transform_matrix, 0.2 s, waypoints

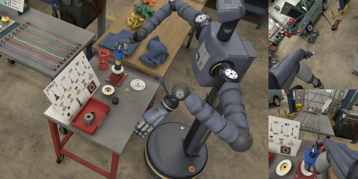R 537 -355 258, 28 33 -90, 75 -66 -1, 52, tips 15 11 124, 24 77 125, 6 78 125, -10 43 56, -22 41 51. L 470 430 551, 0 0 -100, -91 -42 0, 96, tips 15 12 123, 21 -106 124, 4 -106 125, -13 -107 122, -28 -104 102. Base. Camera 694 1038 1512, -14 -64 -76, -99 8 11
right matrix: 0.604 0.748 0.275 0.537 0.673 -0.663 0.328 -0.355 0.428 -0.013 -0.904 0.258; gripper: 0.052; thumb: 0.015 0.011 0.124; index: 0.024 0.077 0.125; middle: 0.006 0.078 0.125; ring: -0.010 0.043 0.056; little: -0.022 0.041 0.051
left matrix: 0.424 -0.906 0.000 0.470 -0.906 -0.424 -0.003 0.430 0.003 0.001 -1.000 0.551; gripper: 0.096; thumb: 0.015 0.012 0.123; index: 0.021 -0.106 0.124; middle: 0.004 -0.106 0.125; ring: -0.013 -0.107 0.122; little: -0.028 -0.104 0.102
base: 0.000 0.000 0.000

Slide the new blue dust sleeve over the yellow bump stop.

right matrix: 0.604 0.747 0.277 0.536 0.672 -0.664 0.327 -0.355 0.429 -0.011 -0.903 0.235; gripper: 0.037; thumb: 0.016 0.024 0.123; index: 0.024 0.071 0.124; middle: 0.006 0.072 0.124; little: -0.021 0.041 0.051
